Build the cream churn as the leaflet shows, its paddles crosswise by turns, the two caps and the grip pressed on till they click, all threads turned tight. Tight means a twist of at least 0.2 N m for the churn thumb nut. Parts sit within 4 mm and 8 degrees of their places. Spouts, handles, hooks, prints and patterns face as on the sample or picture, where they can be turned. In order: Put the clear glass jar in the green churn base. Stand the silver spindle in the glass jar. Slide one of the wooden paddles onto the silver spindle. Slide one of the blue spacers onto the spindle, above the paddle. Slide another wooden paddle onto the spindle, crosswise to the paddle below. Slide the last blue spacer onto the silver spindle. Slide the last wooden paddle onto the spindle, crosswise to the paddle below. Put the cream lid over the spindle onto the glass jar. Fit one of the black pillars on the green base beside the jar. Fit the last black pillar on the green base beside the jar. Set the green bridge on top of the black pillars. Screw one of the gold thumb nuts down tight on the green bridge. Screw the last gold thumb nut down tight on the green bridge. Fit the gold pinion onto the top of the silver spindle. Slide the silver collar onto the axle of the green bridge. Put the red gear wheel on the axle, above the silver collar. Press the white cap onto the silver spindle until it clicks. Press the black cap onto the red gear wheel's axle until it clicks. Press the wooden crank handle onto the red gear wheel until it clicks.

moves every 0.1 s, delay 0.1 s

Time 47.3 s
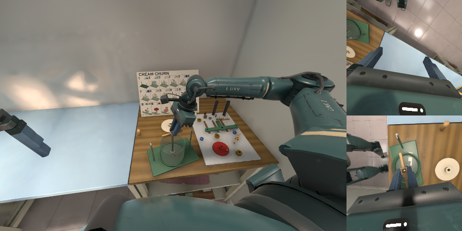C541 R501595333465593487465500594016e593542324 L421556279500600501409501458110e372522224

R500526500
R499531500e499507501
R500534500
R500535499
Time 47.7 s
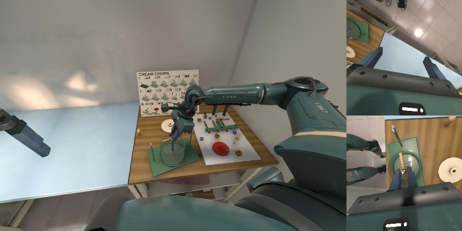C541 R501604333465593487465500594016e592545324 L421556279500600501409501458110e372522224

R500534500
R500531500
R500526500
R500519500
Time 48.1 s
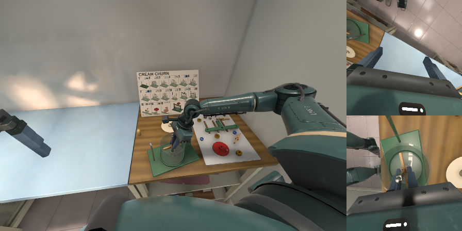C541 R501620333465593487465500594016e590550325 L421556279500600501409501458110e372522224

R500512500
R500506500
R500502500
hold
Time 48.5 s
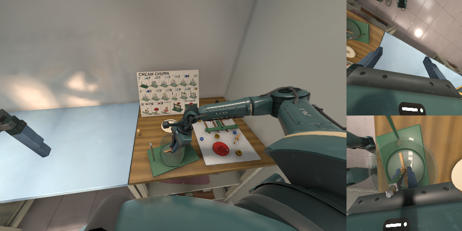C541 R501626333465593487466500594016e589552325 L421556279500600501409501458110e372522224

hold
hold
R500500500500500500510
R500500500500500500509
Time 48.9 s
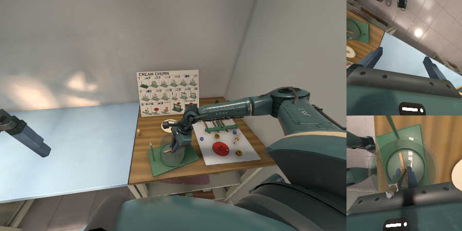C541 R501626333465593487466500594016e589552325 L421556279500600501409501458110e372522224

hold
hold
hold
hold
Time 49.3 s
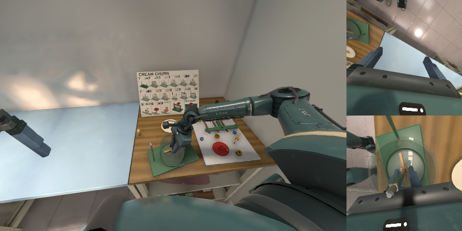C541 R501626333465593487466500594025e589552325 L421556279500600501409501458110e372522224

R500492500500500500512
R500482500
R500469500
R501459500
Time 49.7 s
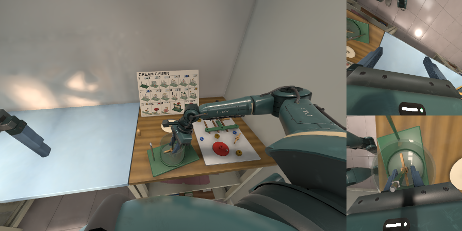C541 R501622333465593487466500594037e590551325 L421556279500600501409501458110e372522224

R502450502500499500500e507479498
R505449503500498501500
R516455509499494501500
R528466516498490501500
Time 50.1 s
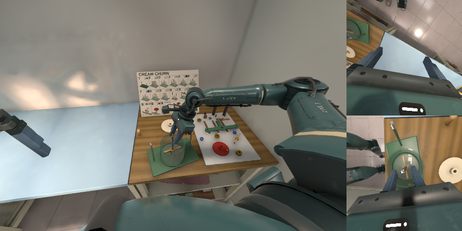C541 R502603333465593487464500593037e593544324 L421556279500600501409501458110e373522224

R538480523498487502500
R544491526498485503500
R547497526498484503500
R547499526498483503500
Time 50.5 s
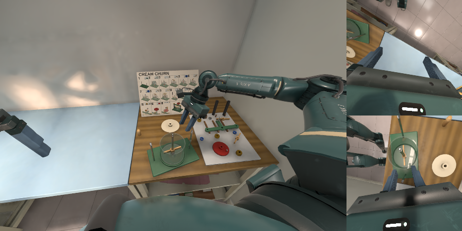C541 R516593341465591478449500586037e601542318 L421556279500600501409501458110e373522224

R545501526498483502500
R543505525498484502500
R536514520499487502500
R527524515499490501500e498502502
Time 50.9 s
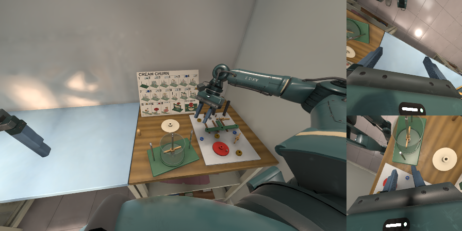C541 R535593352467589468430500572037e604543315 L421556279500600501409501458110e373522224

R516530509500494500500
R507532505
R502533501500499500500
R500532500
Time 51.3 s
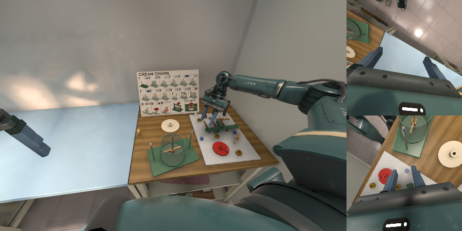C541 R543604356469588464424499565037e603544316 L421556279500600501409501458110e373522224

R499531500
R500532500
R500532500
R500531500
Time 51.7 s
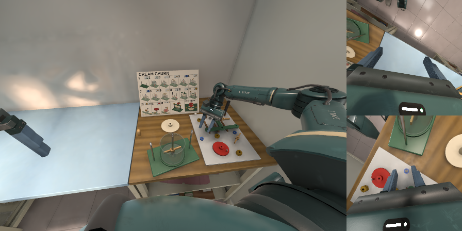C541 R543617357469588464424499565037e601548318 L421556279500600501409501458110e373522224

R500526500
R500520500
R500511500
R500504500
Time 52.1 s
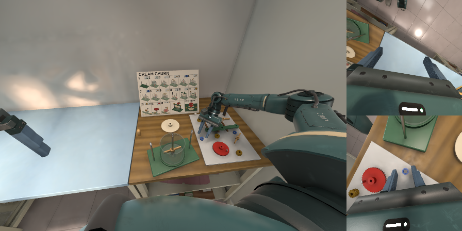C541 R543628357469588464424500565037e598552319 L421556279500600501409501458110e373522224

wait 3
R500500500
hold
hold
R500505500
R500511500500501499500
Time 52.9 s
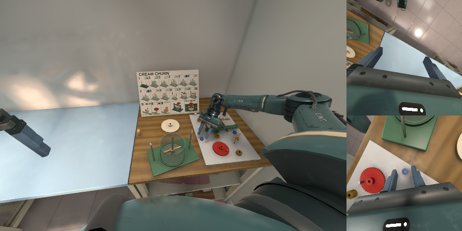C541 R543630357469588464424499565037e598553319 L421556279500600501409501458110e373522224

R500514500
R500513500
R500508499
hold
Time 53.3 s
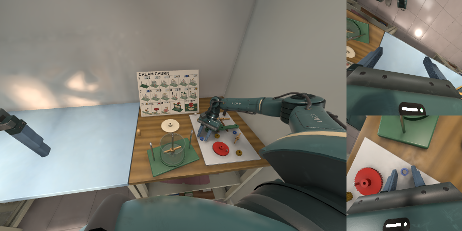C541 R543634357469588464424500565037e597555320 L421556279500600501409501458110e373522224

R500500500
hold
R500500500500500500463
R500500500
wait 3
